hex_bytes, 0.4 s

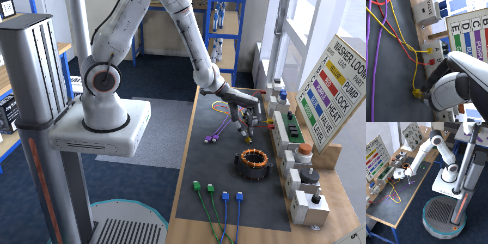R 284 663 1015, 24 82 -52, 94 -5 35, 0, tips 22 53 176, 24 74 179, 9 62 105, -14 57 94, -30 55 85. Base. Camera 1555, 1 52 85, 100 -3 0

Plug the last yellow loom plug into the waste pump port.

811804821800800800FF0801829803800800800800800800800800800800800800800800800
